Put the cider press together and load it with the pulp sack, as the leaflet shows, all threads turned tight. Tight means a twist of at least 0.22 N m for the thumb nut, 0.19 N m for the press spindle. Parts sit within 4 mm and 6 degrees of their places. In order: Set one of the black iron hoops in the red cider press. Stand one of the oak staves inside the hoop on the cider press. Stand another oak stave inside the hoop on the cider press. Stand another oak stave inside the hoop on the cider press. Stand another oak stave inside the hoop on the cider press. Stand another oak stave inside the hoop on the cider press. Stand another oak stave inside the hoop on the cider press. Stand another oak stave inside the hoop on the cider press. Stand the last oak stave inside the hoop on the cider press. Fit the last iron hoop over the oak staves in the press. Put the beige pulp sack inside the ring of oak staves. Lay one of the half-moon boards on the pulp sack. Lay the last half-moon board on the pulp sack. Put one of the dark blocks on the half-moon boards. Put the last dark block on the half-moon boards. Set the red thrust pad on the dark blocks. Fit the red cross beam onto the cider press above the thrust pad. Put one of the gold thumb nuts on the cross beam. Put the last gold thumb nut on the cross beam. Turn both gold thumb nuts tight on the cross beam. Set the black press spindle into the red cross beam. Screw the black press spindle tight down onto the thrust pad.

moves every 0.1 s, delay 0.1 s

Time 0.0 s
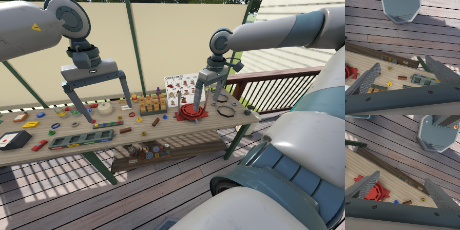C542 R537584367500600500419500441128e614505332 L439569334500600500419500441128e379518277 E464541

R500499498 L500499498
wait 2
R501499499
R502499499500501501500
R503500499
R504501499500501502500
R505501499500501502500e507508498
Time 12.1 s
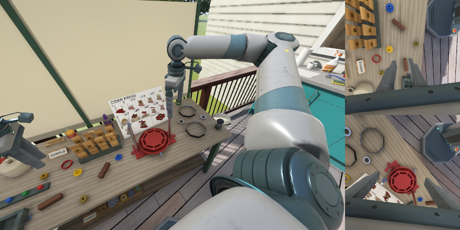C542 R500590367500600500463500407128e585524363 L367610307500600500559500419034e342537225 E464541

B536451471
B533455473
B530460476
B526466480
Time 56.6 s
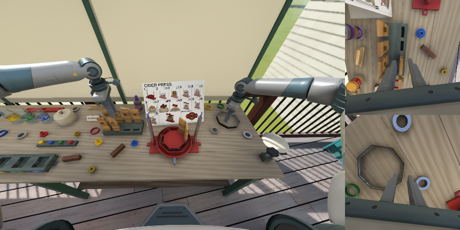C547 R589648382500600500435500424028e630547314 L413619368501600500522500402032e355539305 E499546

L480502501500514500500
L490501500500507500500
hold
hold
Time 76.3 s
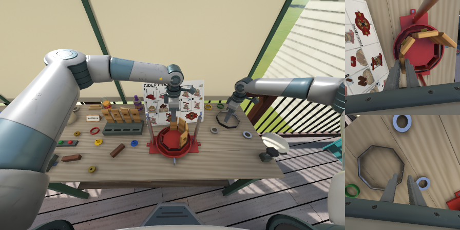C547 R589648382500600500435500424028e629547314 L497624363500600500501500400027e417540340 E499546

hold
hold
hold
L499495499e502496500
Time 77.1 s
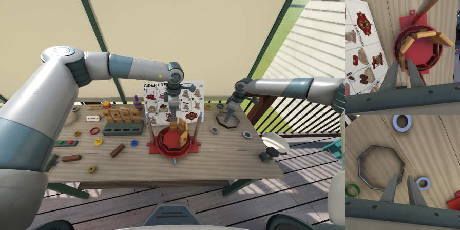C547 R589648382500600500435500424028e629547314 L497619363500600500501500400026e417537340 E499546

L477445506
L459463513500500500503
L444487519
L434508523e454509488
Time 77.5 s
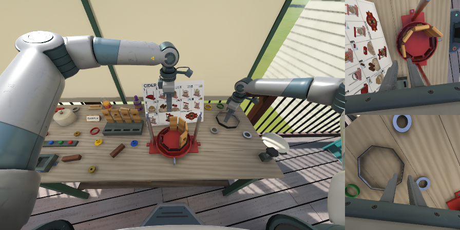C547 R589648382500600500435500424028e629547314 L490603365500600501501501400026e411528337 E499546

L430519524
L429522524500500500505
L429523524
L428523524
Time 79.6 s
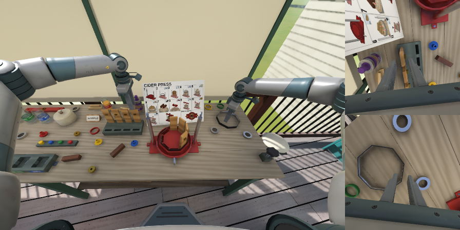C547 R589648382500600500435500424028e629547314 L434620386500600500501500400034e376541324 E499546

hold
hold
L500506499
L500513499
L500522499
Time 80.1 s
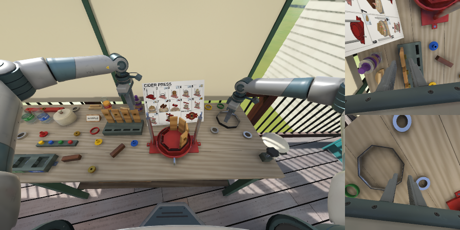C547 R589648382500600500435500424028e629547314 L435621386500600500501500400034e376541324 E499546

L499527499
L499525499
L499520499
L500512498
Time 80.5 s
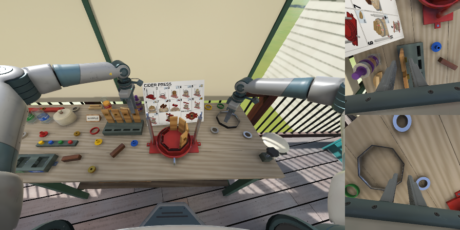C547 R589648382500600500435500424028e629547314 L434629386500600500501500400034e377545325 E499546

hold
hold
L500500499
hold
hold
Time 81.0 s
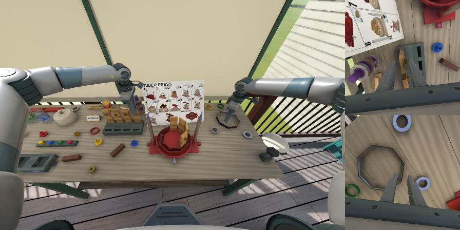C547 R589648382500600500435500424028e629547314 L435631386500600500501500400034e377547325 E499546

hold
L499499499500500500466
hold
hold
hold
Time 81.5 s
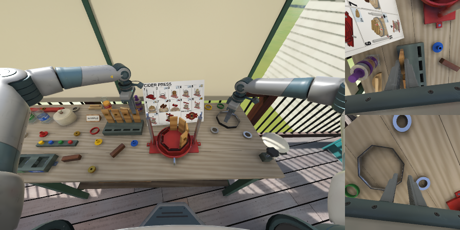C547 R589648382500600500435500424028e629547314 L434631386500600500501500400011e377547325 E499546

L500497498
L500490498
L500478499
L500458499
L501441498500502500500e502470498
L510436493500514500500e505467499
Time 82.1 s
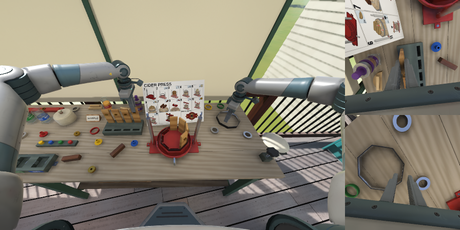C547 R589648382500600500435500424028e629547314 L435626386500600500501500400011e377544325 E499546

L522442486500529501500
L535460479500546501500
L544477475500557501500
L549489472499564500500
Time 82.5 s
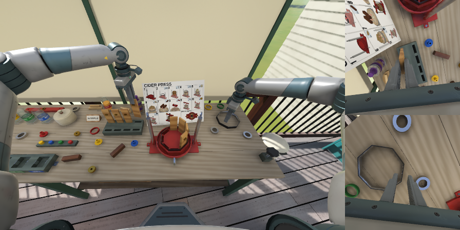C547 R589648382500600500435500424028e630547314 L440608383500600500476500403011e378534324 E499546

L550494471499567500500e523498513
L551495470499568500500
L551495470500568500500
L551495470500568500500
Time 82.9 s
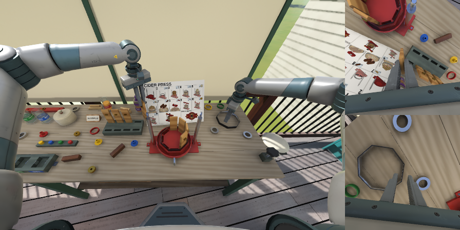C547 R589648382500600500435500424028e629547314 L456605374499600500417499444011e385533328 E499546

L551496470499568499500
L550496470499567500500e533502515
L548497471499565500500e533502514
L542502474500557500500
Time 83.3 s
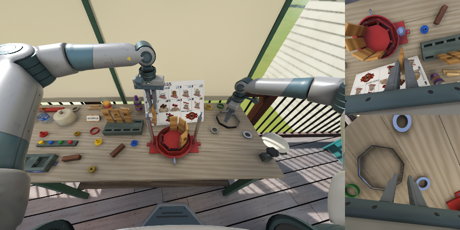C547 R589648382500600500435500424028e629547314 L472604365499600500401499516011e394534333 E499546

L534508479500546500500
L522514486500530499500
L510516493
L503513497
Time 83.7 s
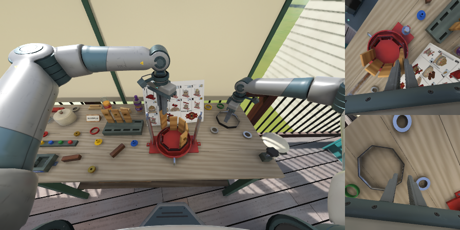C547 R589648382500600500435500424028e629547314 L484605358499600500422499563011e403535336 E499546

hold
hold
hold
hold
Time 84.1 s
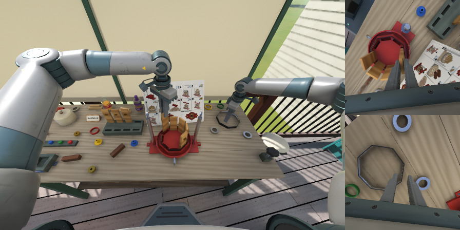C547 R589648382500600500435500424028e629547314 L486609357500600500428500570011e403538337 E499546

L499504499
L499510500
L499519499
L500525499
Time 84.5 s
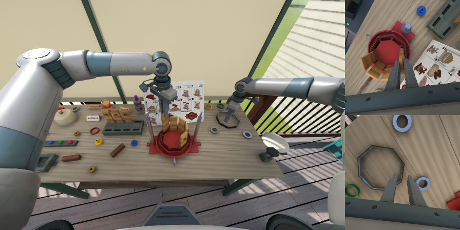C547 R589648382500600500435500424028e629547314 L486610358500600500428500570011e403539337 E499546

L499529499
L499528499
L499524499
L499518499
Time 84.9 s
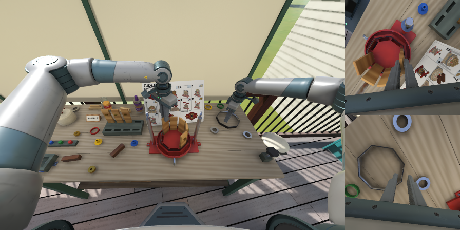C547 R589648382500600500435500424028e629547314 L486619358500600500428500569011e403544337 E499546

hold
hold
L499501499
hold
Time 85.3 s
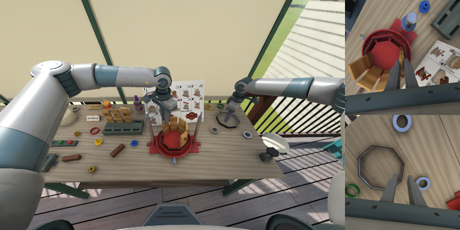C547 R589648382500600500435500424028e629547314 L486624358500600500428500569011e404547338 E499546

hold
L499499499
hold
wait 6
L499499499500500500515
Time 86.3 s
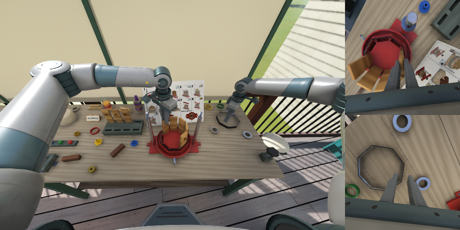C547 R589648382500600500435500424028e629547314 L486623358500600500428500569011e403547338 E499546

L499500499
L499501499
hold
hold
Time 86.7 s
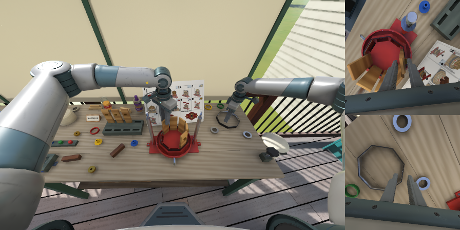C547 R589648382500600500435500424028e629547314 L486624358500600500428500569026e403547338 E499546

hold
L500497499
L500489499
L499477499
L499457499
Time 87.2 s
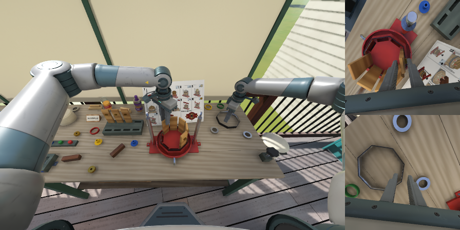C547 R589648382500600500435500424028e629547314 L486622358500600500428500569026e404547338 E499546

L496443499500497500500
L484443505500485500500
L469454511500471500503
L452478518500454500500e467484485
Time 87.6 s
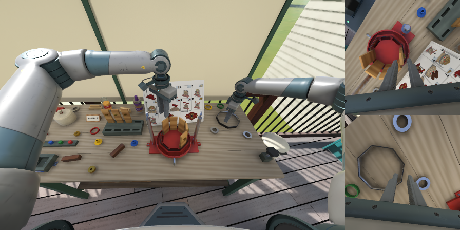C547 R589648382500600500435500424028e629547314 L484606359500600501423500564026e402538337 E499546

L441498523500443500500
L435513525500437500500
L433519526500434500500
L433520526500433500500
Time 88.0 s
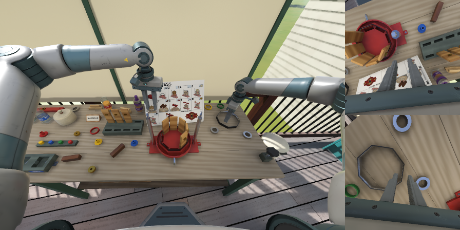C547 R589648382500600500435500424028e629547314 L466605366500600500400500507029e390535331 E499546

L433521526500433500503
L433520526500433500500e467510481
L433520526501434500500
L434519526501436501500
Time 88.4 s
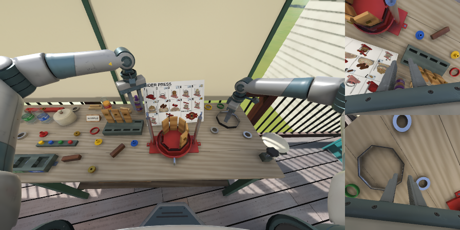C547 R589648382500600500435500424028e629547314 L445612375500600500422500437032e378539325 E499546

L438518524501439500500
L447516520500447500500
L457513516500456500500
L469509511500469501500
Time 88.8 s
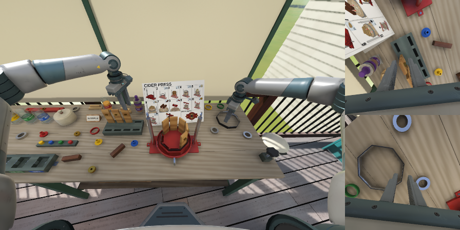C547 R589648382500600500435500424028e630547314 L426618383500600500477500403032e370542320 E499546

L479505507501479501500
L489502504
hold
hold
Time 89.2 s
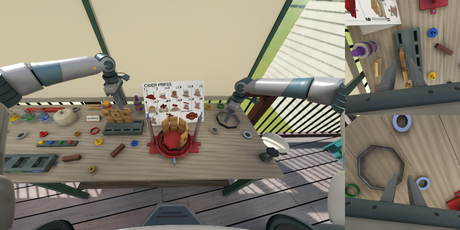C547 R589648382500600500435500424028e629547314 L419620386500600500500500400032e368544318 E499546

hold
L500500499
L500506498
L500513498
L500522498e503509503
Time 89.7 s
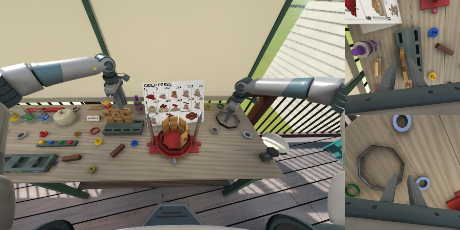C547 R589648382500600500435500424028e629547314 L419621386499600500501500400032e368544318 E499546

L500527499
L500525499
L500520499
hold
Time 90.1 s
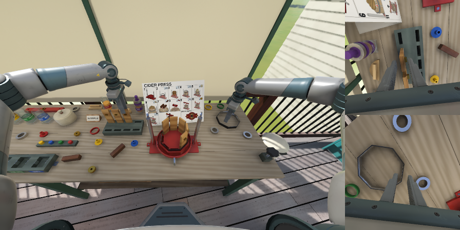C547 R589648382500600500435500424028e629547314 L419629386499600500501500400032e368547319 E499546

hold
L500501499
hold
hold
hold
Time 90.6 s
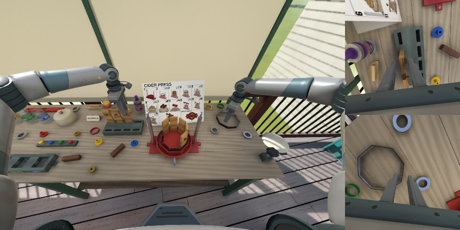C547 R589648382500600500435500424028e629547314 L419632386500600500501500400032e368549319 E499546

L500499499500500500468
hold
hold
hold
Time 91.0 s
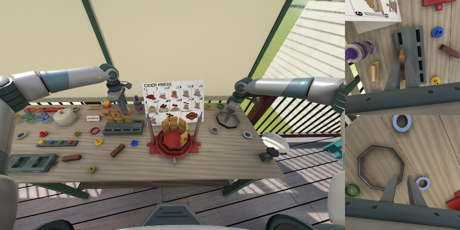C547 R589648382500600500435500424028e629547314 L419632386499600500501500400011e368549319 E499546

L499493499
L499484499
L500466499
L500446498
L506435489
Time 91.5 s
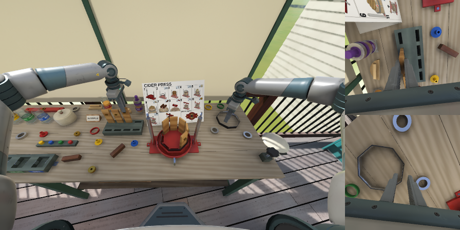C547 R589648382500600500435500424028e630547314 L419626386499600500501500400011e368547318 E499546

L517436475500499499500
L529450457e496472492
L540467443
L545480434
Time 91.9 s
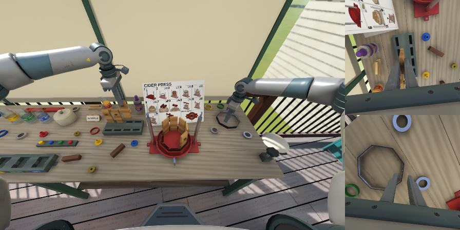C547 R589648382500600500435500424028e630547314 L425607378500600501501501400011e366538316 E499546

L548487429
L549490428
L549491428e511487506
L549491428e516486510
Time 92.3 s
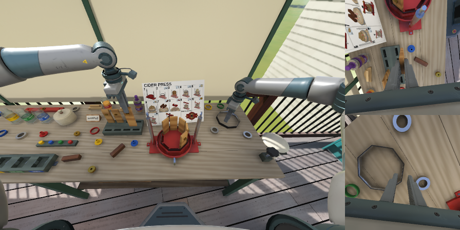C547 R589647382500600500435500424028e629547314 L438603359500600501501501400011e365532314 E499546

L549491428e523484514
L552491430e531482519
L556492434
L564493446
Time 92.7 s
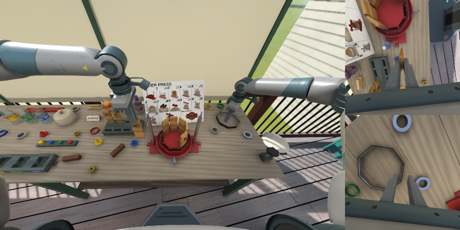C547 R589648382500600500435500424028e629547314 L453600337500600501501501400011e371527317 E499546

L573494464
L580496485e581488538
L583499505e584493534
L575508514e575502528
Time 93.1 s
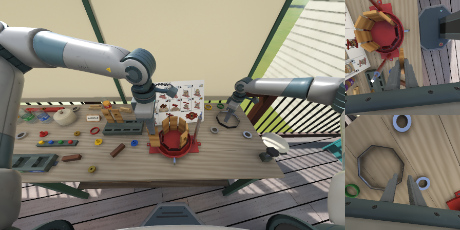C547 R589648382500600500435500424028e629547314 L478598324499600500501500400011e391521328 E499546

L560522516e560515523
L540531511e541522517
L520531506e523522511
L507523502
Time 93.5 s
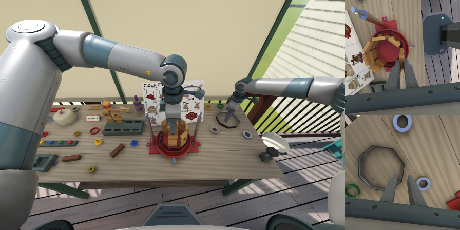C547 R589648382500600500435500424028e629547314 L497604328499600500501500400011e412523336 E499546

L501513500
L500505499
hold
hold
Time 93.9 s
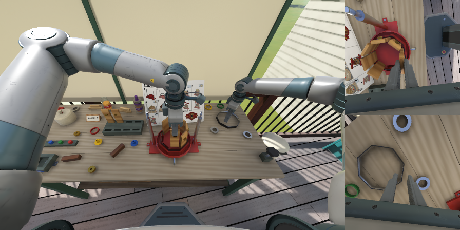C547 R589647382500600500435500424028e629547314 L498609329500600500501500400011e415526338 E499546

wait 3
L498499499
hold
L498500499
hold
hold
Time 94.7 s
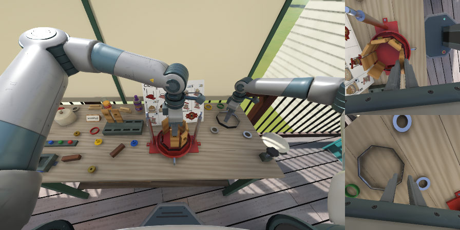C547 R589647382500600500435500424028e629547314 L498609329500600500501500400011e415527338 E499546

hold
L498504498500500501500
L498510498
L498519498
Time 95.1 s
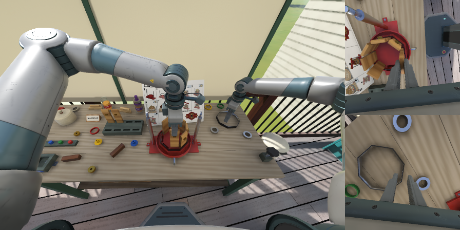C547 R589647382500600500435500424028e629547314 L498610329500600500501500400011e415527338 E499546

L498525499
L498529499
L499528499
L499523499
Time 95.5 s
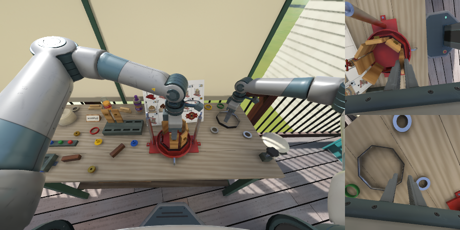C547 R589648382500600500435500424028e629547314 L498618329499600500501500400011e416532339 E499546

L499517499
L499510499
hold
hold
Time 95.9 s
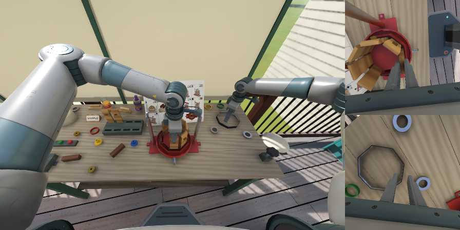C547 R589648382500600500435500424028e629547314 L498623329499600500501500400011e416536340 E499546

hold
L499500499500500500515
hold
hold
hold
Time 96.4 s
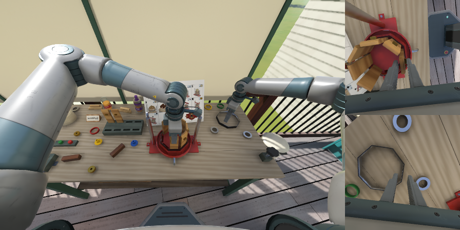C547 R589648382500600500435500424028e629547314 L498624329499600500501500400026e416536340 E499546

hold
hold
L499497499
L499489499
L499476499
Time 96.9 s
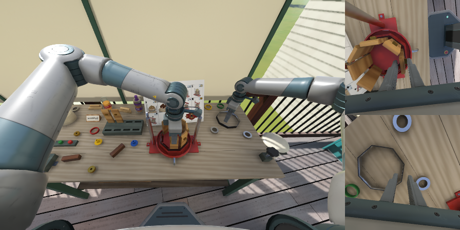C547 R589647382500600500435500424028e629547314 L498623329499600500501500400026e417536340 E499546

L499455499e496470494
L495439497e492460490
L477440491e475461485
L456455483500500500503e454472481
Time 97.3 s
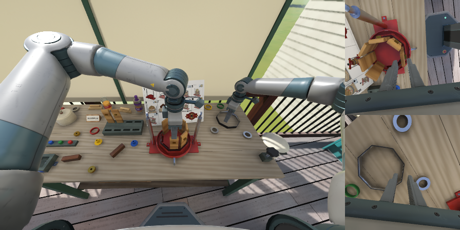C547 R589648382500600500435500424028e629547314 L497610329499600500501500400026e415529338 E499546

L435479479e436489477
L423497480e425503473
L418509491e418514468
L418514506e418521463
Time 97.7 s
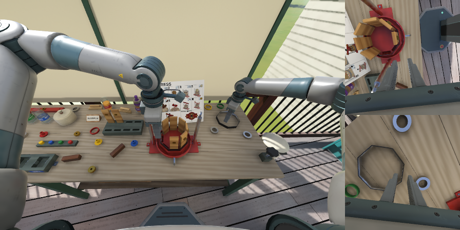C547 R589648382500600500435500424028e629547314 L477602323500600501501501400029e398522331 E499546

L424516526e427526463
L430516541e439526465
L435515553e451524469
L438515558500500501503e461520473
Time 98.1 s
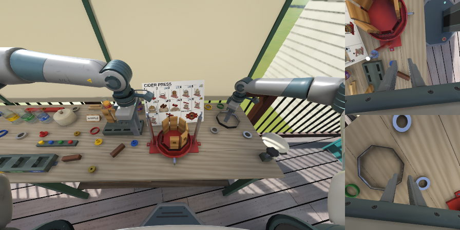C547 R589648382500600500435500424028e629547314 L454607332500600500501500400029e373529320 E499546

L439514561e470519478
L440515562e478516483
L440514563
L441514563501500500500
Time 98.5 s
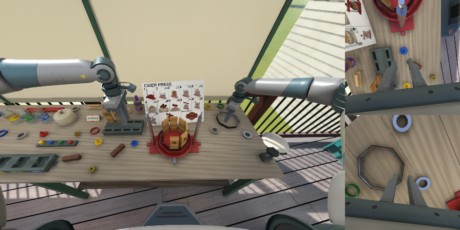C547 R589648382500600500435500424028e629547314 L435612352500600499501499400032e362535311 E499546

L441514563
L441514562
L445513558
L451511552
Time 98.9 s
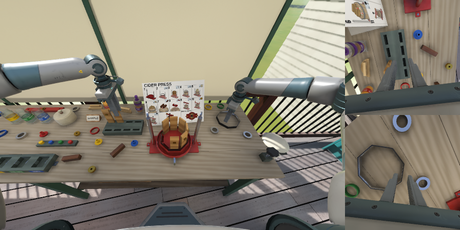C547 R589648382500600500435500424028e630547314 L418616369501600499501499400032e359540309 E499546

L463508540
L475505529
L487502516
hold
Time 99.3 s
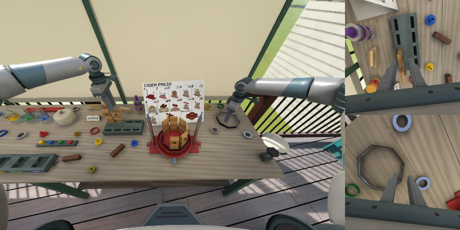C547 R589648382500600500435500424028e630547314 L404620384501600499501499400032e360543311 E499546

hold
L500499500
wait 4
L502499499
Le505497505
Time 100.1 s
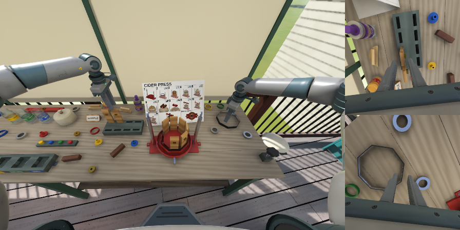C547 R589648382500600500435500424028e630547314 L403620386500600500501500400032e361544312 E499546

hold
hold
hold
hold
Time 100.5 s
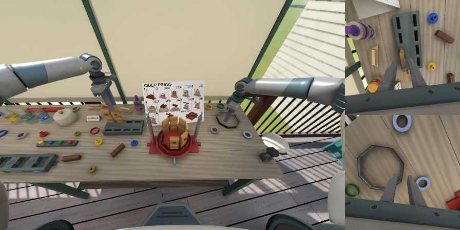C547 R589648382500600500435500424028e630547314 L403620386500600500501500400032e361543312 E499546

L500505499
L501513499
L501522498500501500500
L500527498
L500525499
